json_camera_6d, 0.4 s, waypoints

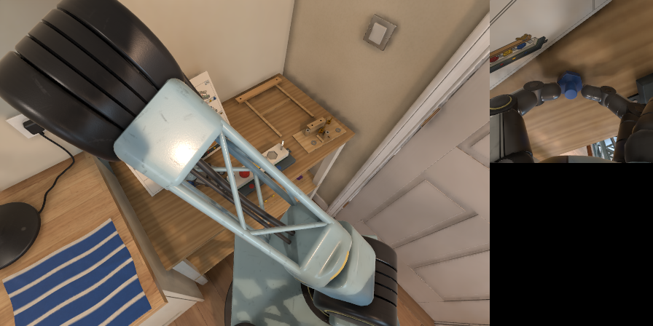R -208 83 914, 5 52 85, 99 -12 1, 28, tips 0 -27 158, 30 125 157, 0 25 160, -30 123 159. Base. Head 1 59. Camera 1646, 0 -52 -85
{"arm": {"position": [-0.208, 0.083, 0.914], "rotation": [-0.108, -0.847, 0.521, 0.993, -0.119, 0.012], "gripper": 0.028, "thumb": [0.000, -0.027, 0.158], "index": [0.030, 0.125, 0.157], "middle": [0.000, 0.025, 0.160], "ring": [-0.030, 0.123, 0.159]}, "base": [0.000, 0.000, 0.000], "head": [0.023, 1.023]}

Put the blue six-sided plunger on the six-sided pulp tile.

{"arm": {"position": [-0.208, 0.083, 0.914], "rotation": [-0.108, -0.847, 0.521, 0.993, -0.119, 0.012], "gripper": 0.016, "thumb": [0.000, -0.021, 0.158], "index": [0.030, 0.125, 0.157], "middle": [0.000, 0.017, 0.160], "ring": [-0.030, 0.125, 0.157]}, "base": [0.000, 0.000, 0.000], "head": [0.022, 1.025]}
